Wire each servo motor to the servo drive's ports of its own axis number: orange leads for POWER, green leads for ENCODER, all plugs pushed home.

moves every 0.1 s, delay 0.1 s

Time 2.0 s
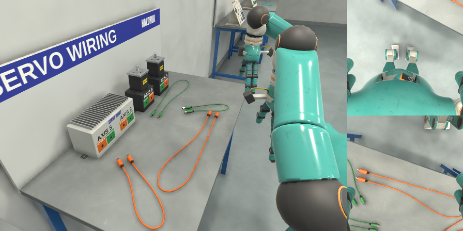C535 R570601454500600500497500400126t500425646i512574647m488574647e631579478 L559596364500600500502500600126t500575645i512426647m488426647e548572299

hold
R500498500 L500498500
R501492500e500494501 L501492500e501493501
R502484500500500501500e501486502 L502484500500500501500e503484500
R502478500e502480502 L502478500e505478500
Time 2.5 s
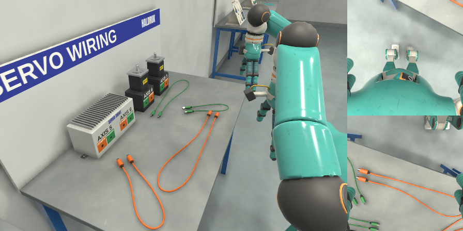C535 R570598455500600500497500400126t500425646i512574647m488574647e631578478 L559593364500600500502500600126t500575645i512426647m488426647e548571299

R501474500e500477501 L502474500e506476501
R501473500500500501500e499476501 L501472500500500501500e508474501
R501476500e500478503 L501475500e507475500
R502477500e500478503 L502477500e507476499
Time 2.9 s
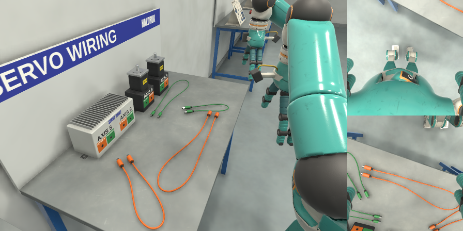C535 R571586454498600500497500400126t500425646i512574647m488574647e631568478 L560581364498600500502500600126t500575645i512426647m488426647e551560299

R501478500e500478503 L501478500e507478499
R501479500e500479504 L501479500e507479499
R501479500500500501500e500479504 L501479500500500501500e508479499
R500479500e500480504 L501479501e510479499
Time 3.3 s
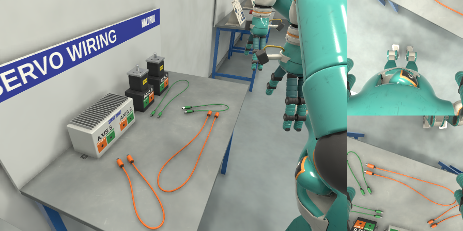C535 R571576454498600500497500400126t500425646i512574647m488574647e631558480 L561571364498600500502500600126t500575645i512426647m488426647e555550299

R500481500e501479502 L500482500500500500500e510481499
R499483500e504476499 L499484500e510483499
R498486500500500499500e507472496 L497486500500500499500e511485499
R496492500500500498500e508471493 L496492500500500498500e512488498
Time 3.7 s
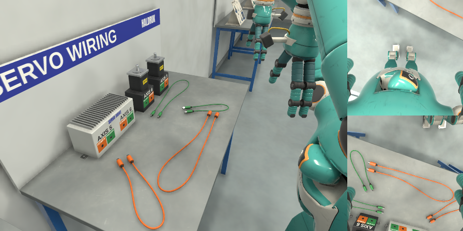C535 R571568454498600500497500400126t500425646i512574647m488574647e632548480 L561563364498600500502500600126t500575645i512426647m488426647e559542298

R494499500500500498500e502483495 L494500500500500498500
R495503500 L494504500
R497503500
hold
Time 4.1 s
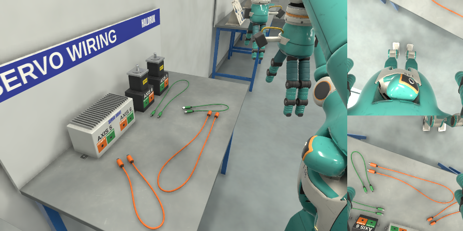C535 R569568455501600500497500400126t500425646i512574647m488574647e633540478 L558564364501600500502500600126t500575645i512426647m488426647e561539298

hold
R503506502t500503500i500497500m500497500 Lt500497500i500503500m500503500
R501516506t500512500i500489500m500489500e502512510 Lt500488500i500512500m500512500
R500528511i500488500m500488500e505517513 Lt500488500i500512500m500512500
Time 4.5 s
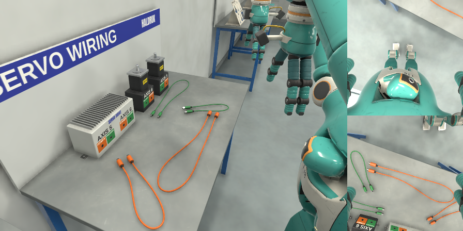C535 R570570455500600500497500400126t500427646i512572647m488572647e633542479 L559563363500600500502500600126t500573646i512428647m488428647e562539298

R501536514t500510499i500489499m500489499e509520515 Lt500490500i500511500m500511500
R501539514t500507499i500490499m500490499e515512508 L502498500500500500500t500493500i500511500m500511500
R501540513t500506500i500489500m500489500e522497497 L502498500t500494500i500511500m500511500
R502541514t500506500i500488500m500488500e521494494 Lt500494500i500511500m500511500
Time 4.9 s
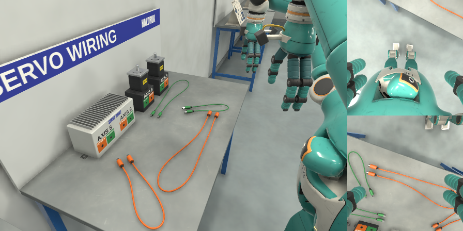C535 R570586461500600500498500400100t500440645i512557646m488557646e637548484 L559563364500600500502500600100t500560646i512443647m488443647e561539298

R502546517t500506500i500487500m500487500e517500498 Lt500494500i500511500m500511500
R501555520t500507500i500488500m500488500 Lt500493500i500511500m500511500
R501557521499500501500t500508500i500488500m500488500 Lt500492500i500511500m500511500
R501555520t500509500i500488500m500488500 Lt500491500i500512500m500512500
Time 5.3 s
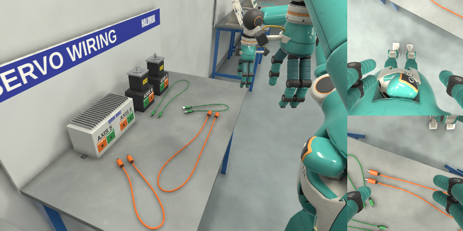C535 R571608469500600500498500400078t500447646i512542647m488542647e644548482 L559563364500600500502500600079t500553646i512456647m488456647e561539298

R502546516t500509500i500488500m500488500 Lt500491500i500512500m500512500
R501536512t500509500i500488500m500488500 Lt500491500i500512500m500512500
R500520508t500509500i500488500m500488500 Lt500492500i500512500m500512500
R500507503t500512500i500495500m500495500 Lt500489500i500506500m500506500
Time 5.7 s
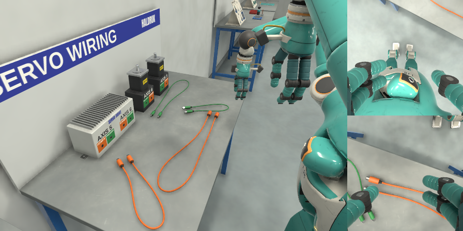C535 R572627475500600499498499400054t500458646i512529647m488529647e644549483 L559563364500600500502500600055t500542646i512470647m488470647e561539298

Rt500512500i500495500m500495500 Lt500488500i500506500m500506500
Rt500512500i500497500m500497500 Lt500488500i500504500m500504500
Rt500503500i500498500m500498500 Lt500497499i500503499m500503499
Rt500507498i500493498m500493498 Lt500492498i500508498m500508498
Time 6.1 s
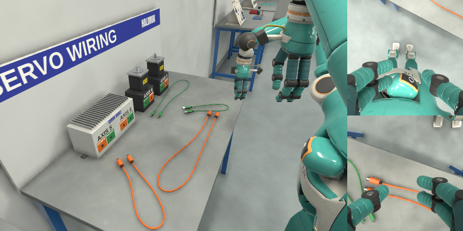C535 R571627475499600499498499400034t500472646i512523647m488523647e643549483 L559563364500600500502500600035t500529646i512477647m488477647e562539298

Rt500505500i500499500m500499500 Lt500494500i500501500m500501500
Rt500507498i500496499m500496499 Lt500492498i500504499m500504499
Rt500501501i500502501m500502501 Lt500499501i500498501m500498501 B501498498
Rt500502500i500499500m500499500 Lt500499500 B503495495
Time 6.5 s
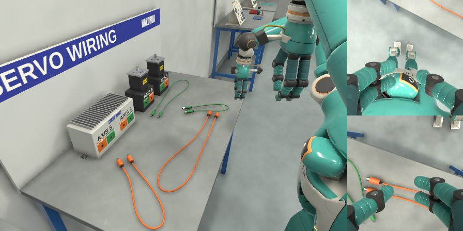C535 R571627475499600500498499400025t500477644i512519646m488519646e644549483 L559563364500600500502500600024t500522645i512481646m488481646e561539298

R500500501t500500501i500502501m500502501 Lt500501501 B506492491
B508488488
Li500499500m500499500 B510485484
Ri500501500m500501500 B512482481
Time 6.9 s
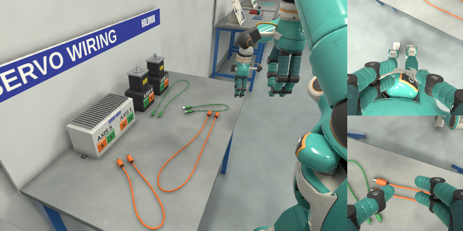C535 R573627481499600500495500400026t500478645i512521647m488521647e645549486 L556563370500600500505500600027t500523645i512479647m488479647e558539303

B514479478
B515476475
B517473472
B519470470
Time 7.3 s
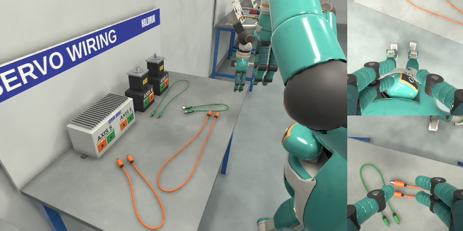C535 R576627495499600500488500401027t500478645i512521647m488521647e648549495 L552563385500600500512500599027t500523646i512479647m488479647e549539318

B520468467
B521467465
B522465464
B523463462
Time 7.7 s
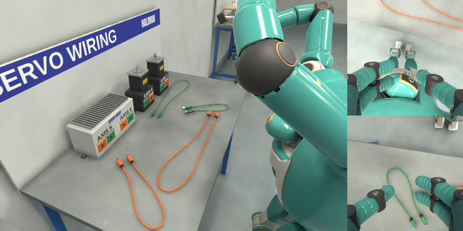C535 R582627515499600500478499403027t500478645i512521647m488521647e653549507 L547563409500600500522500598028t500523646i512479647m488479647e537539341

B523462461
B524461460
B524461459
B524461459
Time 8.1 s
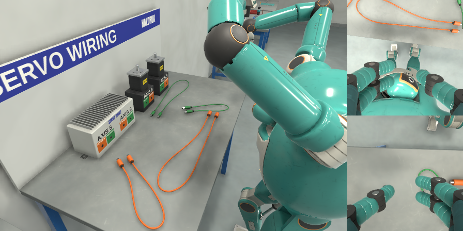C535 R592627538499600500466499406027t500478645i512521647m488521647e662549521 L544563436500600500534500594028t500523646i512479647m488479647e527539369

B525460459
B525460459
B524462460
B523463461
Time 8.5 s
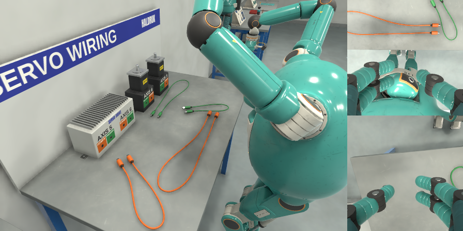C535 R605627560499600500454499411027t500478645i512521647m488521647e672549534 L545563465500600500545500589028t500523646i512479647m488479647e519539401

B522464463
B522465464
B521467466
B519469468
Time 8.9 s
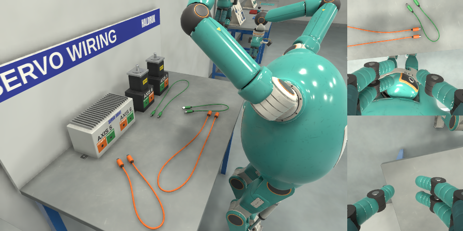C535 R619627578499600500445499417027t500478645i512521647m488521647e683549545 L549563491500600500555500583028t500523646i512479647m488479647e516539430

B518472471
B517475473
B515477476
B513480479
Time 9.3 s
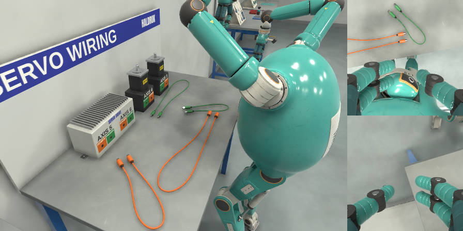C535 R632627591499600500437499422027t500478645i512521647m488521647e693549553 L554563510500600500562500578028t500523646i512479647m488479647e516539454

B510483483
B508487486
B507490489
B505493493
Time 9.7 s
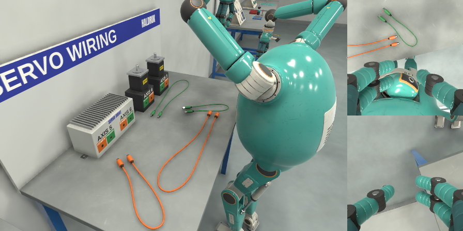C535 R640627598499600500434499425027t500478645i512521647m488521647e699549557 L558563521500600500566500575028t500523646i512479647m488479647e517539468

B502496497
hold
hold
hold
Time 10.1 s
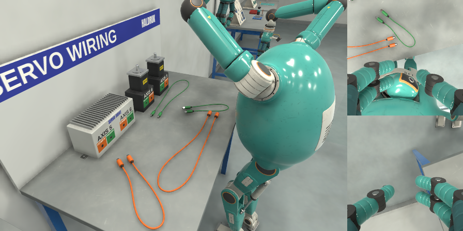C535 R641627600499600500433499426027t500478645i512521647m488521647e701549558 L558563523500600500567500575028t500523646i512479647m488479647e517539472

hold
hold
hold
hold
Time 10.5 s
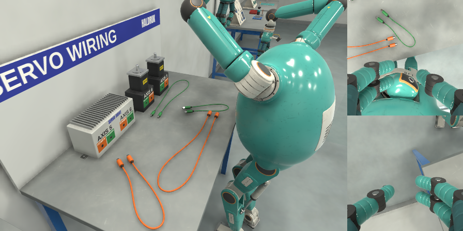C535 R641627600499600500433499426027t500478645i512521647m488521647e701549558 L558563523500600500567500575028t500523646i512479647m488479647e517539472

hold
hold
L501501501500500499500
L504502501500499497500
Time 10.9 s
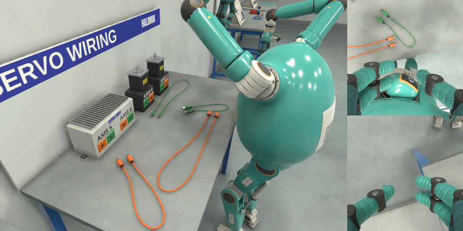C535 R641627599499600500433499426027t500478645i512521647m488521647e701549558 L558563523500600500567500575028t500523646i512479647m488479647e517539472

L507504502501498495500
L509505502501498493500e496502497
L512505503501497490500e495502496
L515504503501496488500e494504497
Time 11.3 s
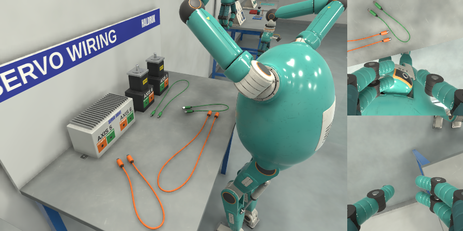C535 R641627599499600500433499426027t500478645i512521647m488521647e701549558 L562564524509600501564494576028t500523646i512478647m488478647e516540471

L517505504501495486500e492506497
L519504504501494485500e491506494
L521503504500493482500e490508495
L524501503499492480500e490508494
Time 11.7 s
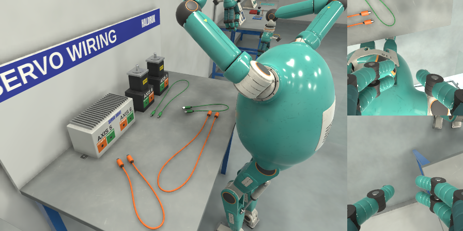C535 R641627599499600500433499426027t500478645i512521647m488521647e700549558 L570566526530595504555480581028t500523646i512478647m488478647e513542470

L524499504498490478500e489510494
L525494505497488476500e488510493
L524491506495487474500e488511493
L522488507493486473500e487513493
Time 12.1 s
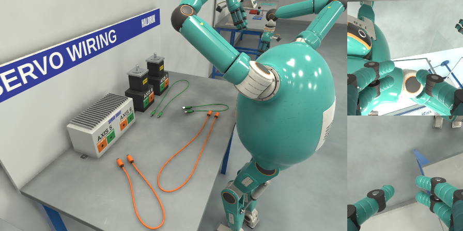C535 R641627599499600500433499426027t500478645i512521647m488521647e701549558 L582565527559580507532469590028t500523646i512478647m488478647e509546467

L520483508492484471500e487512490
L516482511489482470500e486514490
L510478514487481469500e487513489
L503477518486480468500e487515489
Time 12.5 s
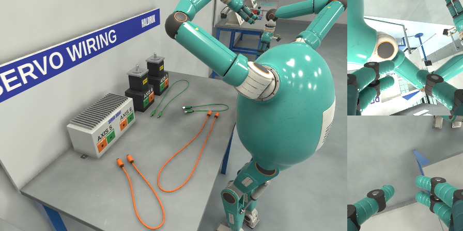C535 R641627599499600500433499426027t500478645i512521647m488521647e701549558 L591556532585550516495477597028t500523646i512478647m488478647e503551464

L496476521484479467500e487515488
L488479524482478466500e487515487
L479483528479477465500e487516487
L471487530478476465500e489515486
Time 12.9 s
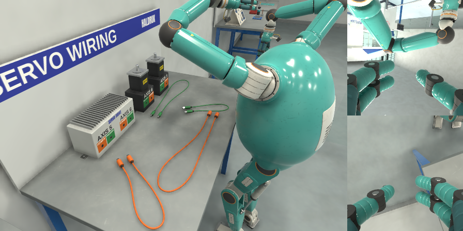C535 R641627599499600500433499426027t500478645i512521647m488521647e700549558 L588546542592512538461515591028t500523646i512478647m488478647e498557459

L462495532477475466500e489516485
L455505532476475466500e490515485
L449516531475475466500
L444525527474474467500
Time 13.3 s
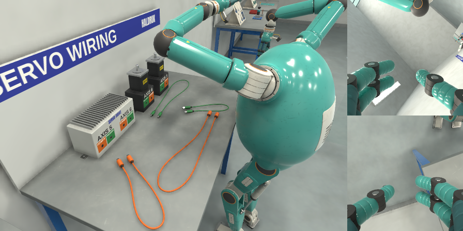C535 R641627599499600500433499426027t500478645i512521647m488521647e701549558 L570545557571489570454567558028t500523646i512478647m488478647e493563453

L441536521474473468500
L440545515474473470500
L440554507474473471500
L443561499474472473500
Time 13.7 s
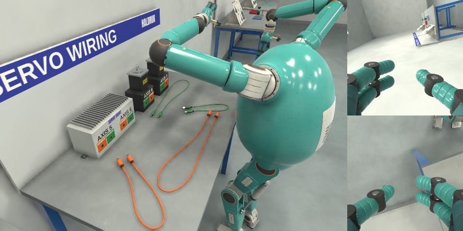C535 R641627599499600500433499426027t500478645i512521647m488521647e701549558 L544563566533498594480598509028t500523646i512478647m488478647e490569446

L447566490474472475500
L451569480475473477500
L458569472475473479500
L463567465475474482500
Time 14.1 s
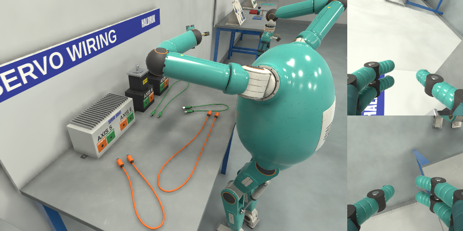C535 R641627599499600500433499426027t500478645i512521647m488521647e701549558 L520593560498531595521593471028t500523646i512478647m488478647e487575439

L469564459476475484500
L473561455477476486500
L477555452478476488500e498510488
L480549450480477490500e498510489
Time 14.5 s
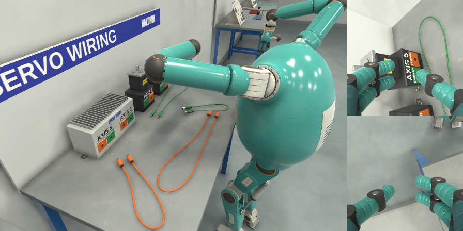C535 R641627599499600500433499426027t500478645i512521647m488521647e701549558 L506621541476564573555571456028t500523646i512478647m488478647e486578432

L483543450481479492500e499507489
L485538451482481494500e500506490
L487530455484483496500e500505491
L490526458485484497500e500505492
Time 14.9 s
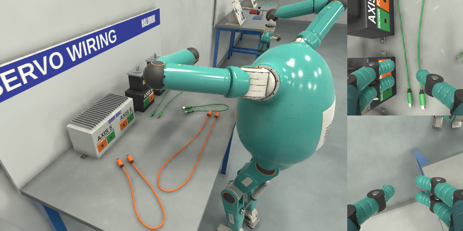C535 R641627599499600500433499426027t500478645i512521647m488521647e701549558 L498640518466583543575552459028t500523646i512478647m488478647e485582427

L493521463487486497500e500504493
L494515469490489498500e500503493
L496513474491491499500
L497508481494493500500
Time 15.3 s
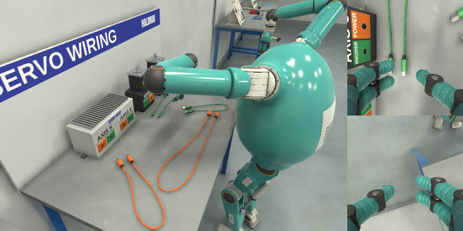C535 R641627599499600500433499426027t500478645i512521647m488521647e701549558 L495648502463590521584542466028t500523646i512478647m488478647e486584423

L498504488496496500500
L500503494
L500501498
hold
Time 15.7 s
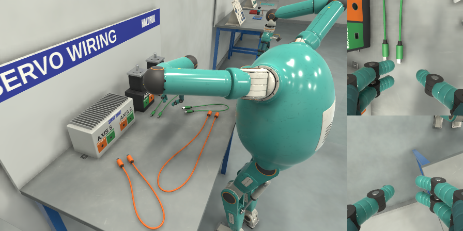C535 R641627599499600500433499426027t500478645i512521647m488521647e700549558 L494650497462591514586541469028t500523646i512478647m488478647e485584422

hold
L492498504500499500500
L483495508
L472495512
L463498516
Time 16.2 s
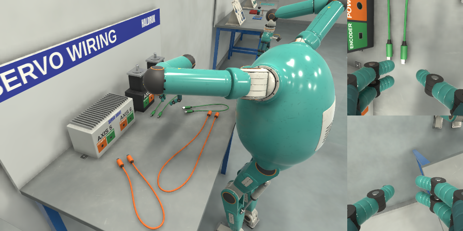C535 R641627599499600500433499426027t500478645i512521647m488521647e700549558 L491649498461591514586541469028t500523646i512478647m488478647e485584422

L463507516500500499500
L469515513
L478519509
L486518506
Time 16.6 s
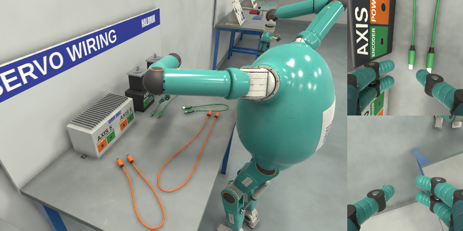C535 R641627599499600500433499426027t500478645i512521647m488521647e700549558 L476652505463592513587539469028t500523646i512478647m488478647e485586425

L494511503
hold
hold
L500506499
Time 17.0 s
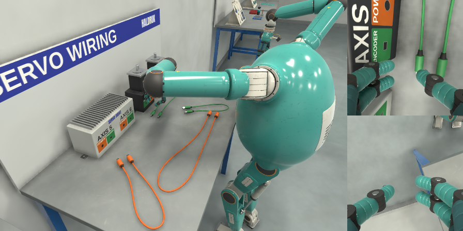C535 R641627599499600500433499426027t500478645i512521647m488521647e700549558 L472657507462592513586540469028t500523646i512478647m488478647e485589426

L499511498500499500500
L498518498e500505501
L498521498500499500500
L499520499
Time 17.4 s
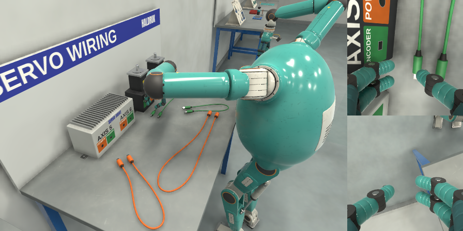C535 R641627599499600500433499426027t500478645i512521647m488521647e700549558 L472662506462592513587540470028t500523646i512478647m488478647e485591426

L500518499
L500514499
L500510500t500496500i500504500m500504500
L500506500t500495500i500505500m500505500
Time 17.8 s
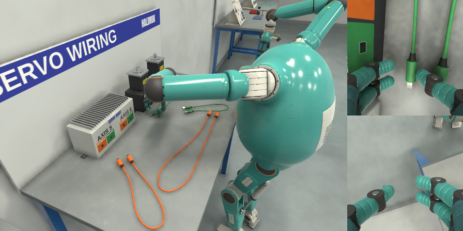C535 R641627599499600500433499426027t500478645i512521647m488521647e700549558 L472669505462592513587540470028t500523646i512478647m488478647e485595427

L500503500t500495500i500505500m500505500
Lt500495500i500505500m500505500
Lt500498499i500502499m500502499
Lt500492497i500507498m500507498
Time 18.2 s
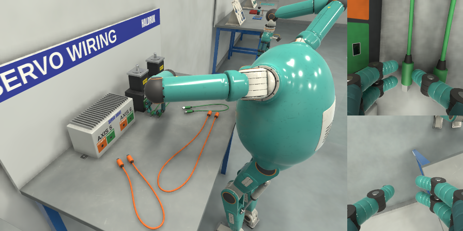C535 R641627599499600500433499426027t500478645i512521647m488521647e701549558 L472671506462592513587540470016t500517645i512484647m488484647e485596427

L500500500500499500500t500487495i500511496m500511496
L503500499500497499500t500487495i500511496m500511496
L506500497499495497500t500505502i500497501m500498501
L511502495498490494500t500505502i500498501m500498501
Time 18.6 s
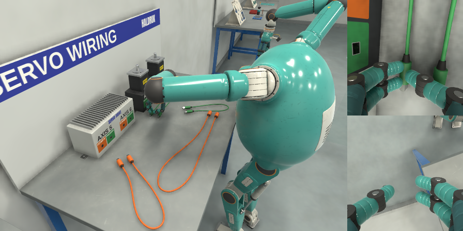C535 R641627599499600500433499426027t500478645i512521647m488521647e701549558 L472671505462592512588539472000t500507642i512491644m488490645e485596427

L516504493498485491500t500505502m500499501
L520504491499483489500t500503502i500498501m500499501
L522504490499481487500t500503502i500499501m500500501
L521503490499481487500
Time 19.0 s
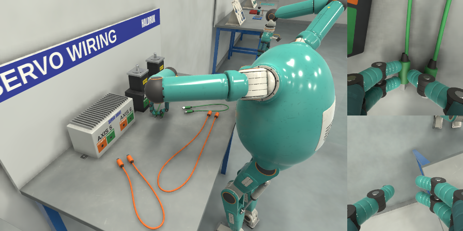C535 R641627600499600500433499426027t500478645i512521647m488521647e700549558 L478671502471596504595529489007t500512644i512487646m488487646e485597428

L521503490500481487500i500500501e500501495
L521503489501481487500e501500491
L520503490502482488500m500502500e501501488
L516502491502484490500i500502500m500503500
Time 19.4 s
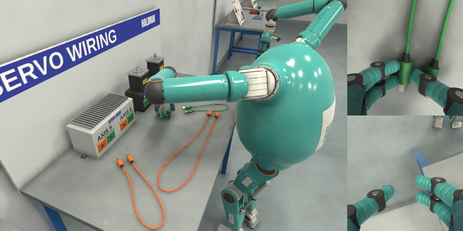C535 R641627599499600500433499426027t500478645i512521647m488521647e701549558 L488672498489599498598511517012t500514645i512485647m488485647e485597427

L512502493502488493500t500504500i500498500m500499499
L507501496501494496500t500510500i500492500m500494499
Lt500511500i500491499m500492499
L501499500t500506500i500491500
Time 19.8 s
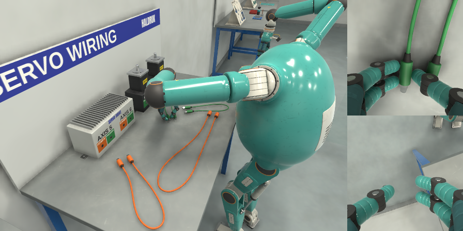C535 R641627599499600500433499426027t500478645i512521647m488521647e701549558 L493672495500600500594500534017t500519646i512484647m488484647e486598422

L500498500t500501500i500493500m500497500
L500496501t500498500i500499500
L500493502i500502500
L499489503
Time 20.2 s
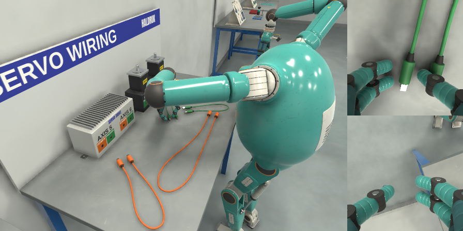C535 R641627599499600500433499426027t500478645i512521647m488521647e701549558 L493672495500600499594500534030t500524646i512475647m488478647e485598422

L498485504499500499500
L498485504
L499489503
L500494502
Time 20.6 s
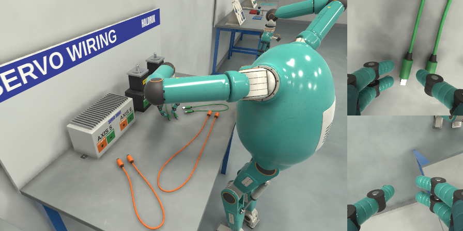C535 R641627599499600500433499426027t500478645i512521647m488521647e701549558 L493666496501600499594499534028t500523646i512478647m488478646e485595424

hold
L500500500
hold
hold
L499500500501501496500
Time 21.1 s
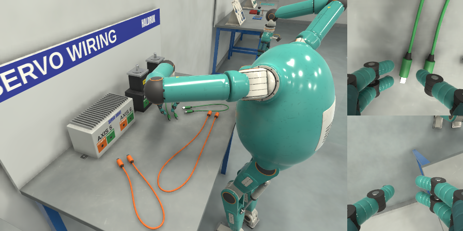C535 R641627599499600500433499426027t500478645i512521647m488521647e701549558 L493664497501600498594499534028t500523646i512478647m488478647e485595424

L498501500503503490500
L496502501505506482500
L494503502506508476500
L494505502506508474500
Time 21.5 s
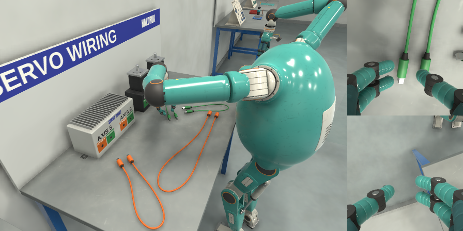C535 R641627599499600500433499426027t500478645i512521647m488521647e701549558 L492665497521598502594479528028t500523646i512478647m488478646e485596422

L495507502504507477500
L497508501503505485500
L499509501501503492500t500495500i500505500m500504500
L500509500500501497500t500494500m500510500
